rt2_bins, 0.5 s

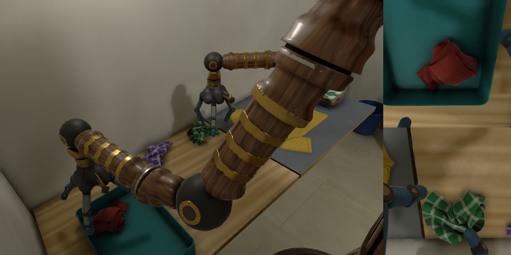R 707 -58 125, 1 0 -100, 71 70 1, 89, tips 0 -54 179, 146 0 158, 0 54 179, -144 0 160. L 607 547 120, 0 0 -100, -71 70 0, 195, tips 0 110 179, 141 0 161, 0 -110 179, -141 0 162. Base. Camera -43 625 778, 67 -48 -57, -63 -78 -8

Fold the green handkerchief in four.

0 134 125 120 128 128 126 161 128 136 128 128 128 128 128 121 128 129 128 129 128 128 128 128 128 128 0 128 128 128 130 128 127 128 128 128 126 128 127 128 128 128
